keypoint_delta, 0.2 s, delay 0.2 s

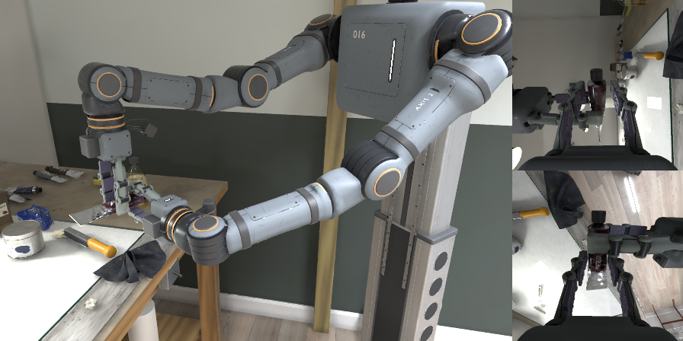R -275 331 692, -2 100 -2, 73 0 -68, 36. L -245 342 718, -73 0 68, 0 100 0, 45. Camera 1484, 0 36 93, 100 0 0

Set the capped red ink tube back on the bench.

R469502533507501493493501503 L500500500500514500500485500
